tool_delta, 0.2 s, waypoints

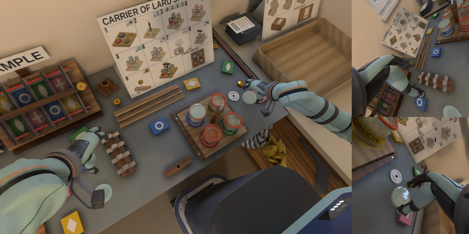R 341 610 382, 18 97 14, -51 -3 86, 68, tips 13 -1 104, 17 80 106, 3 79 105. L -160 444 100, -1 100 0, -8 0 -100, 68, tips 13 1 105, 18 -80 105, 4 -80 106. Base. Camera 656, 5 91 41, 100 -6 0

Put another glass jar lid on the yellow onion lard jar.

R501500512500500500499t500500500i500500500m500500500 L500500500500500500499t500500500i500500500m500500500 B500500500
